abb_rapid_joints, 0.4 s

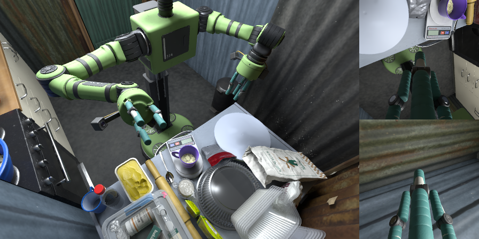R joints 115 83 -106 123 -22 -52 -15, 565 -389 1399, 88 -16 45, -30 55 78, 36. L joints 89 22 -61 87 -82 101 -99, 484 17 1171, -4 -34 -94, 23 -92 33, 30. Torso joints 789. Camera 741 -455 1679, -46 36 -81, 61 79 1
T_ROB_R: MoveAbsJ [114.9,82.7,-106.2,122.8,-22.2,-52.2,-14.7], vmax, fine, tool0;
T_ROB_R: g_MoveTo 35.8;
T_ROB_L: MoveAbsJ [88.5,22.0,-60.5,87.1,-82.2,101.3,-99.4], vmax, fine, tool0;
T_ROB_L: g_MoveTo 30.4;
Set_torso [788.9];

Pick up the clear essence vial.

T_ROB_R: MoveAbsJ [98.9,58.8,-103.2,112.2,0.1,-93.9,4.7], vmax, fine, tool0;
T_ROB_L: MoveAbsJ [92.3,17.8,-72.5,81.4,-85.0,102.3,-126.1], vmax, fine, tool0;
Set_torso [786.9];
